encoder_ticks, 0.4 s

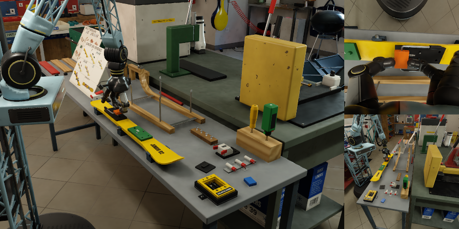R joints -17 27 16 140 -27 16 -58, 414 211 90, 0 0 -100, -41 91 0, 28, tips 0 -27 158, 30 126 156, 0 24 160, -30 123 158. Torso joints 554. Base. Camera 432 -1310 722, 14 91 -40, 99 -16 0
1860,2355,2229,3638,1743,2232,1391,28,0,-27,158,30,126,156,0,24,160,-30,123,158,554,0,0,2048

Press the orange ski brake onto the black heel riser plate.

1865,2371,2223,3644,1735,2199,1388,13,0,-21,155,30,125,156,0,14,156,-30,125,157,554,0,0,2048
